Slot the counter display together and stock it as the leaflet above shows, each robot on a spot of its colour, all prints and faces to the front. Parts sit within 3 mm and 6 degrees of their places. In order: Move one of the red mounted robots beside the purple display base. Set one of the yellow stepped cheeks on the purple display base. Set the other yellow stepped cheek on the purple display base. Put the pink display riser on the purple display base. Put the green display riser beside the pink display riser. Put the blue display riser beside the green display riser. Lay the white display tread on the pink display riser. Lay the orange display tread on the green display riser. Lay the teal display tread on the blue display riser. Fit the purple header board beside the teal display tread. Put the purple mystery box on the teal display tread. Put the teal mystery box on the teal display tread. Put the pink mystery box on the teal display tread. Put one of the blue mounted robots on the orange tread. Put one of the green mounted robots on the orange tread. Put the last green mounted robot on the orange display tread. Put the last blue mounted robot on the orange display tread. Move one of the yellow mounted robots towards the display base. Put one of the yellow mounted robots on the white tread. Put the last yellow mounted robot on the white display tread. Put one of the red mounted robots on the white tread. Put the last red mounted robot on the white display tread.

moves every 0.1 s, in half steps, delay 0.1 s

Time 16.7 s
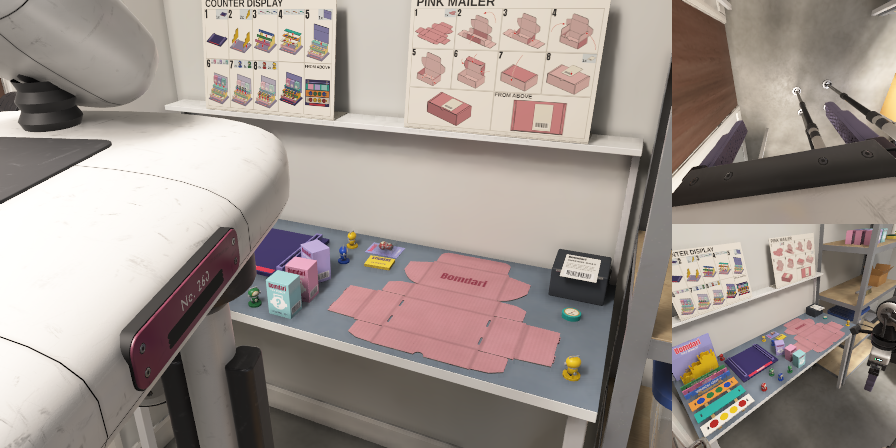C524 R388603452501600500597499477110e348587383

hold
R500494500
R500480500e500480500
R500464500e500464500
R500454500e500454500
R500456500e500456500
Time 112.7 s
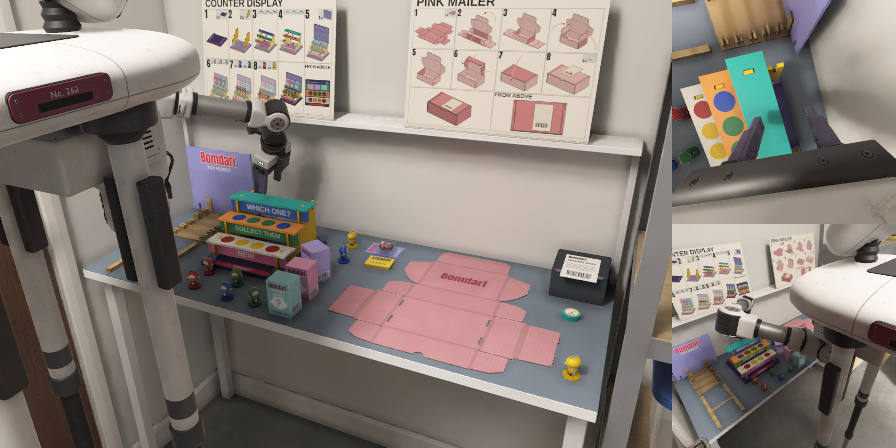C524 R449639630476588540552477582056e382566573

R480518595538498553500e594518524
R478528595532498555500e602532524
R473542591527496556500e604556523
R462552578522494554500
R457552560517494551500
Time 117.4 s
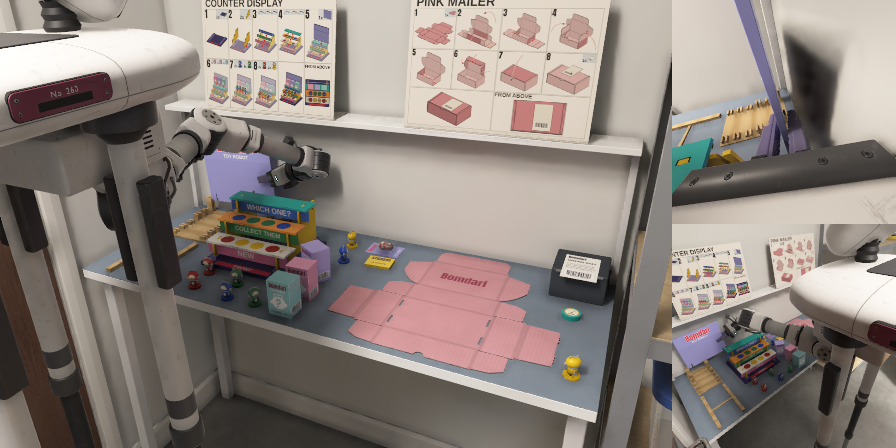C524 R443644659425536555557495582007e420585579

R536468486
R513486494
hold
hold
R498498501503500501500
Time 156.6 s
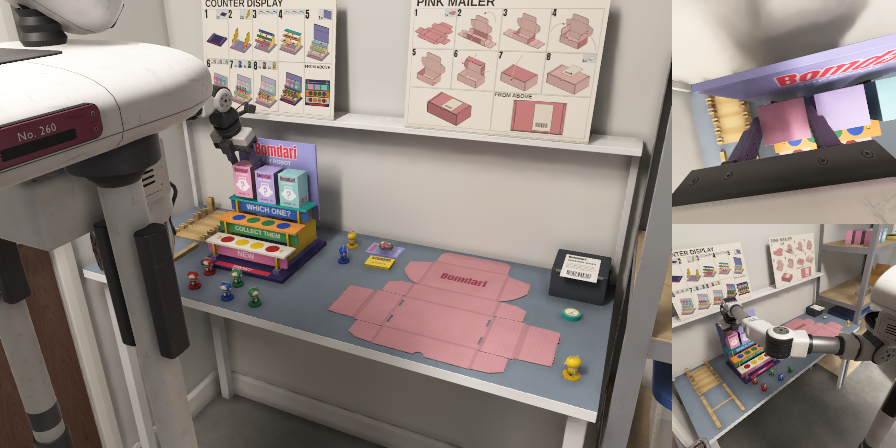C524 R437626626522590537588498453059e377578527

hold
hold
hold
hold
hold
R500482500
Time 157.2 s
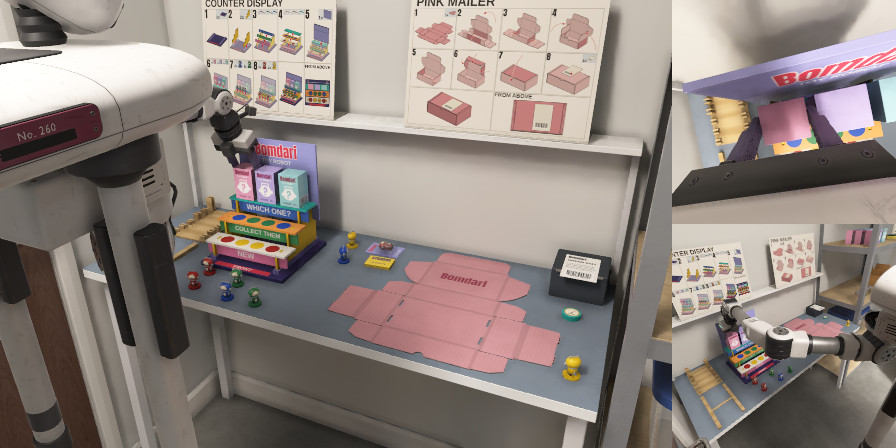C524 R437626626522590537588498453062e377578527

R499466498
R499462492
R498470482500500500483
R494484456
R492502429
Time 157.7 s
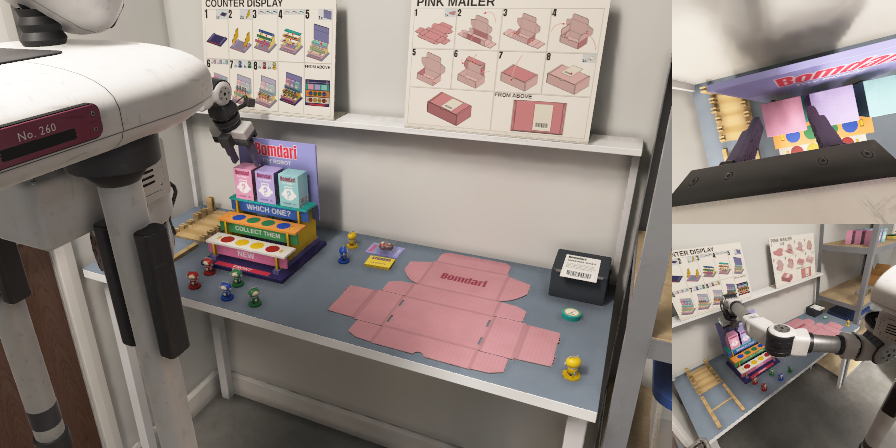C524 R436619621522590537588498453062e373573524

R487526414500498500500
R485544408
R484558406498498501500
R487564409498498501500
R488566411500498500500
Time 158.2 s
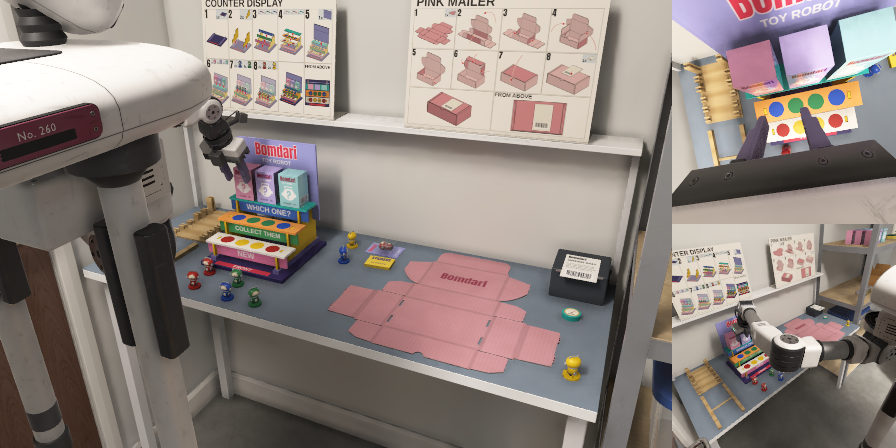C524 R432631597520591538589499455045e356573512

R488568411500498500500
R488566411
R488564411
R487564409
R489564409
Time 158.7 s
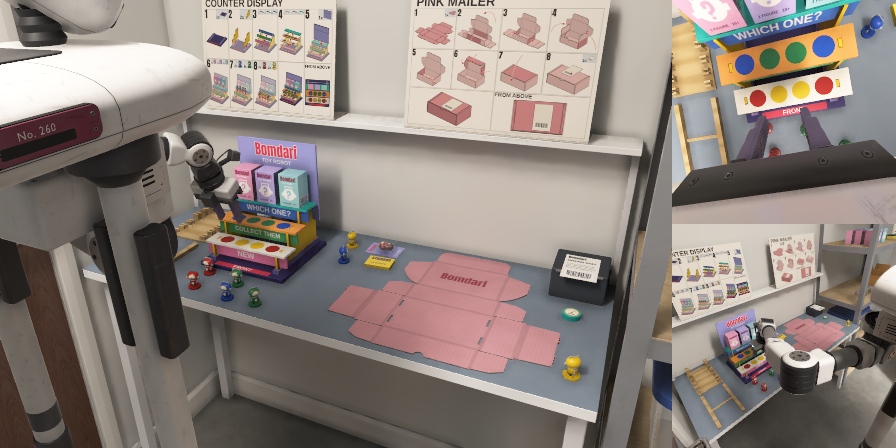C524 R428648574519590538590499457045e345576500

R492564410
R491562413
R490558419
R494550428
R495540447
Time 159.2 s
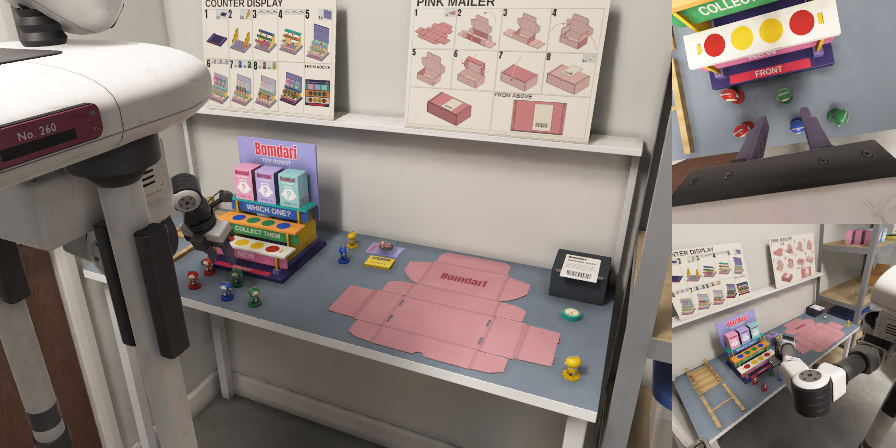C524 R426664552519591538590499457045e338583491

R497530465
R497516484
hold
R500500500
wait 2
R504512505
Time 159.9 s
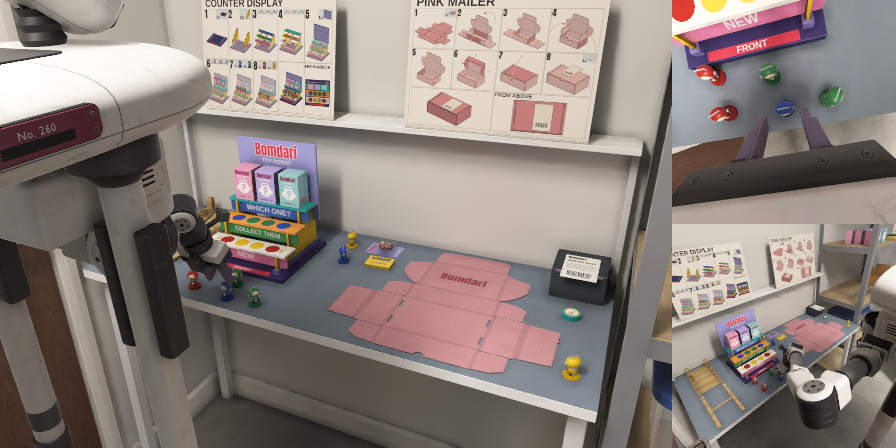C524 R425668547519591537590499457045e337585489

R506524511
R506534513
R507534515
R506530513e504530511
R505520509
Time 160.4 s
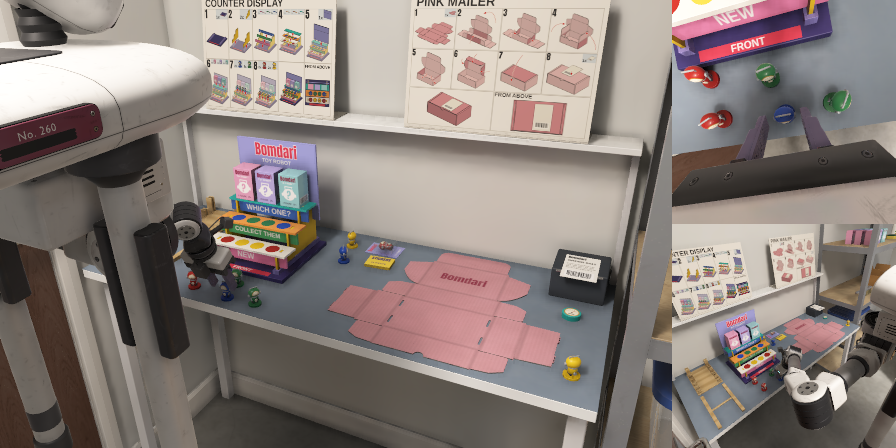C524 R427676551519591537590499457045e339592493

R501510504
hold
hold
R500500500499500498485
hold
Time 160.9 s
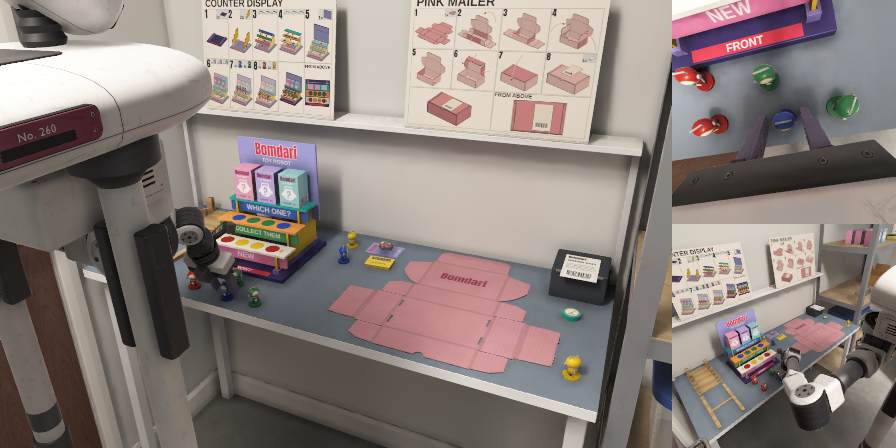C524 R427677551519591537590498457045e339593493

R500500500500500500500
hold
hold
hold
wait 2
R501482502
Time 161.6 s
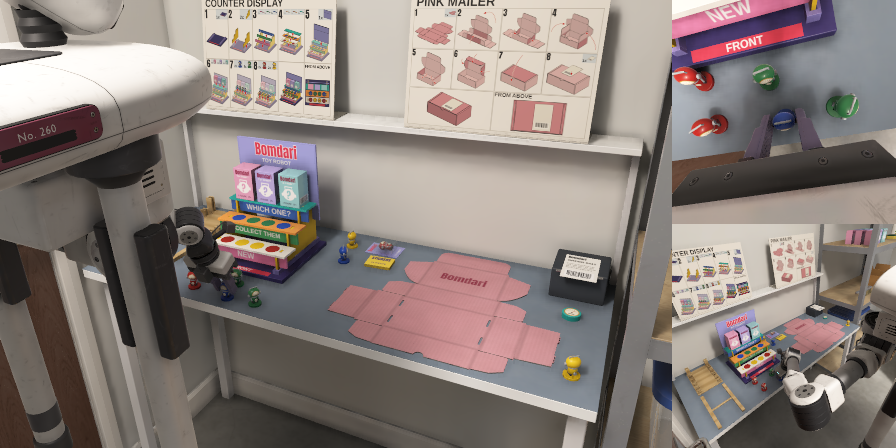C524 R427677551519591537590499457032e339593493

R501464508
R500448527
R499438549
R499432568500502500500e516456518
R501434580e521466525
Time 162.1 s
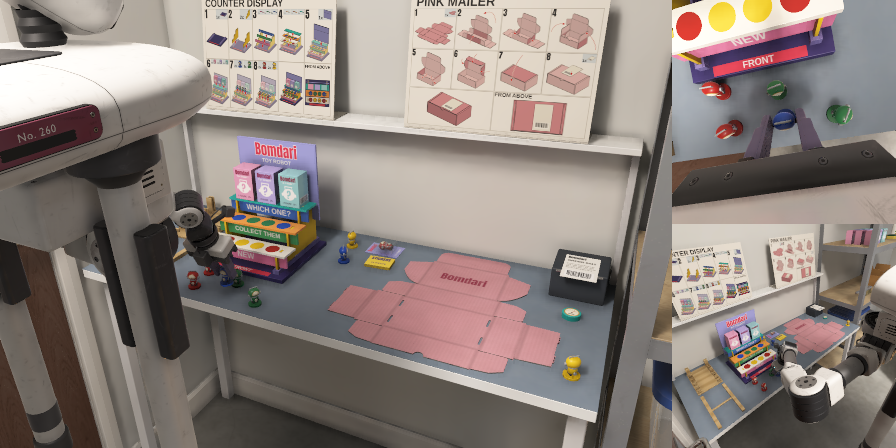C524 R427665558519591537590499456032e341583496

R499442589
R500450597
R501460601
R502466602500502500500
R500474605
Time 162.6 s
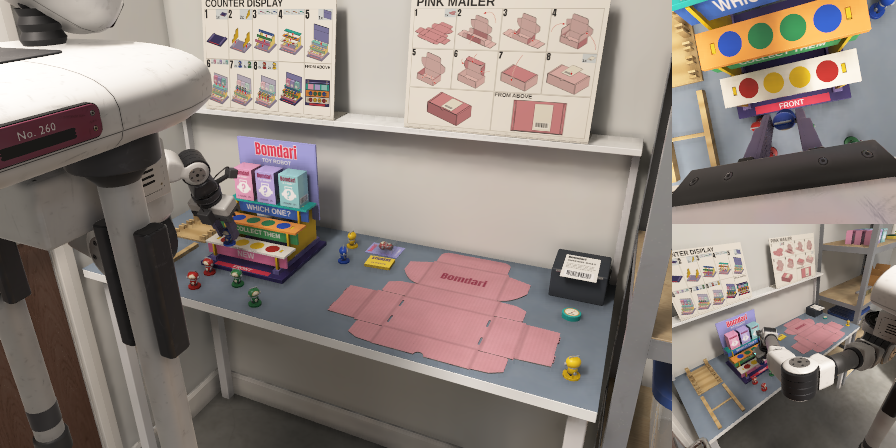C524 R428651583520591537589498455032e349578506

R502478604
R502484596
R503488585
R502496565
R502502544
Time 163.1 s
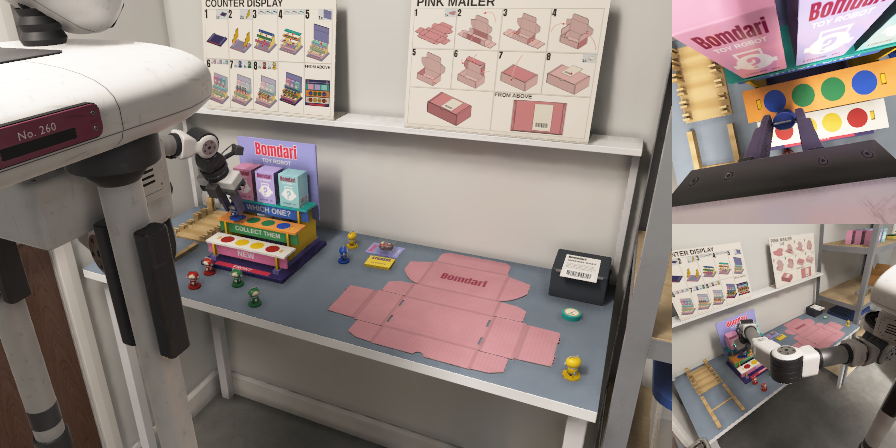C524 R429646608521591537589498455032e361582518

R500502521
hold
R500500500502500499500
hold
hold
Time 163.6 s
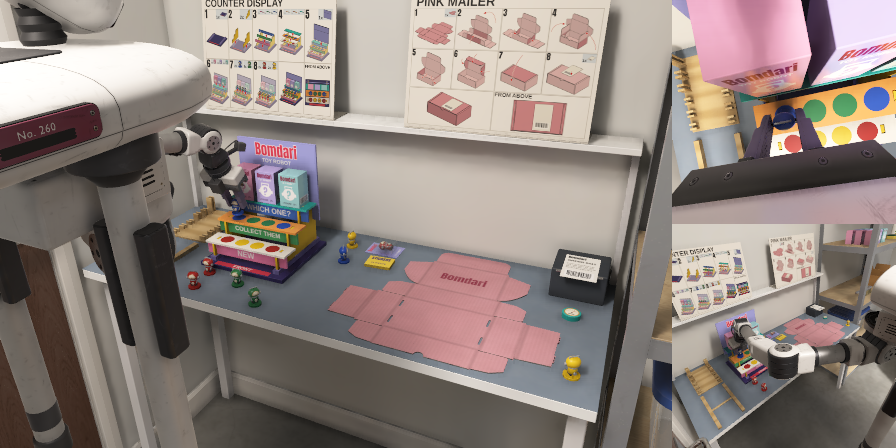C524 R429646612521590537589498455032e362583519

hold
R501506502
R501514504
R501518504
R501516502500500500506
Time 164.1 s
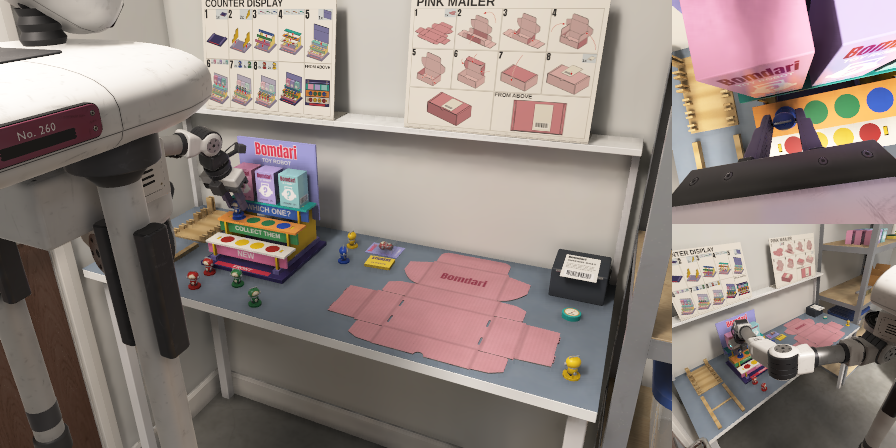C524 R429649613521590537589498455032e362584519

hold
hold
hold
hold
hold
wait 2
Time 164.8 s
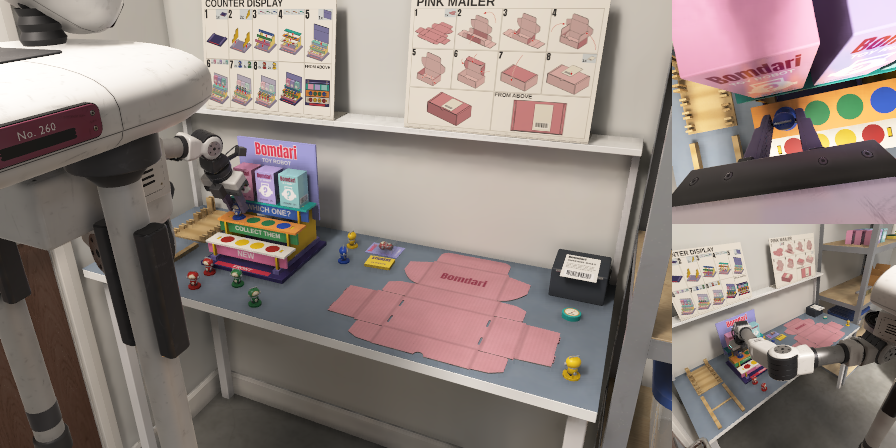C524 R429650613521590538589498455038e362584519

hold
hold
R498484494
R494470487
R492462482
R493468477
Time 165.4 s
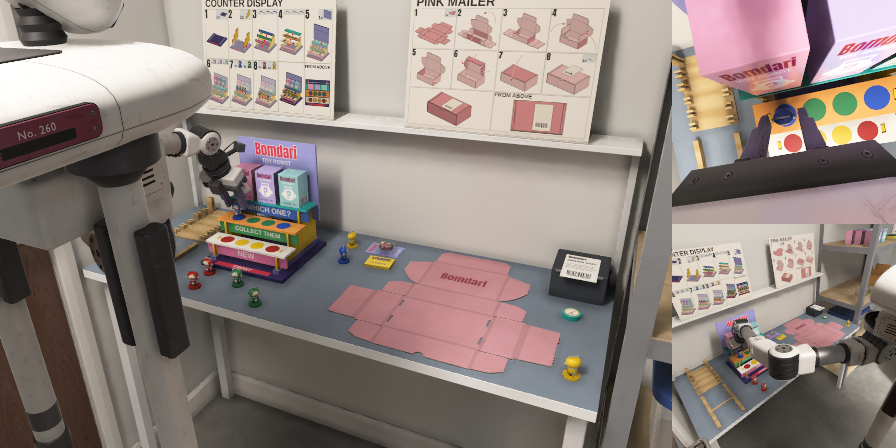C524 R428644610521590538589498455038e361581518

R496486463500498500500
R499510446498496501507
R503530425499494503500
R505542412501494502500
R506548408500494500500e463506464
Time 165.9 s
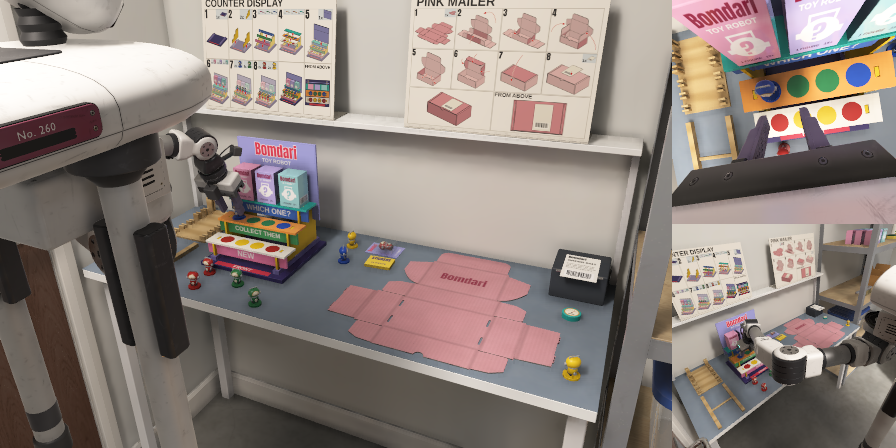C524 R428649592518591539591500459045e353578510

R506552408499492498500
R506554408499492498500
R506554410500494500500
R507550418498496501500
R507544430497496499500
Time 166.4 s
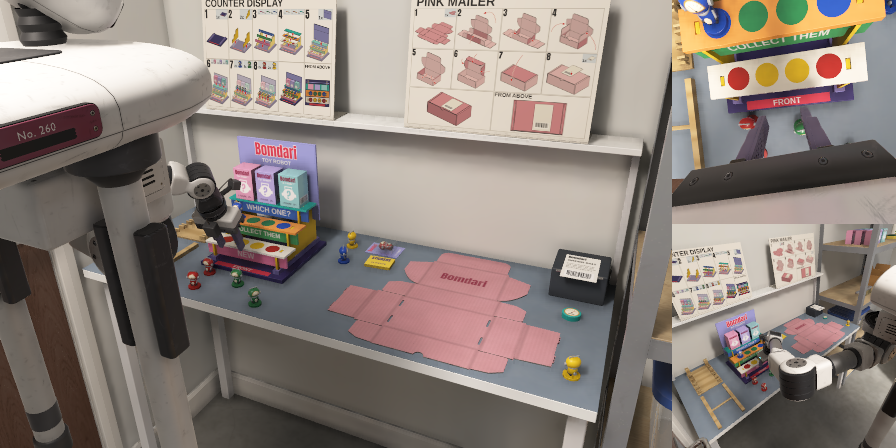C524 R429663569516591539593499464045e346581503

R505534450499496498500
R502526468
R501514485
hold
hold
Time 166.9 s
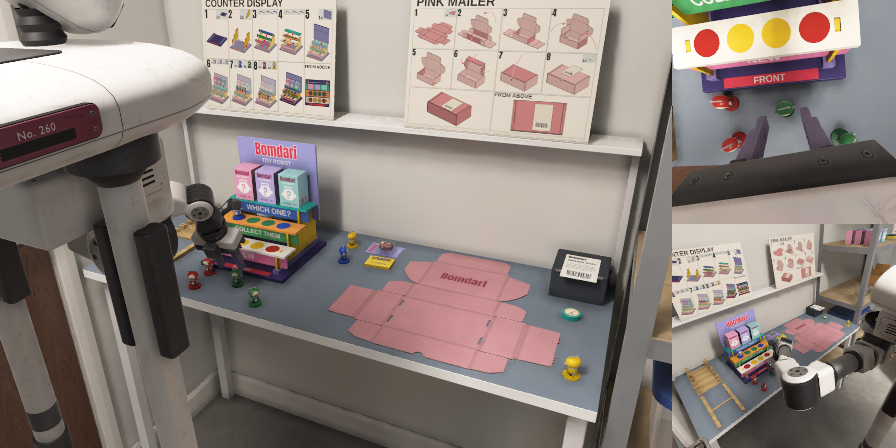C524 R430668563516591539594498466045e344585501

hold
hold
R504512505
R505526509500498500500
R506534513
R505534515
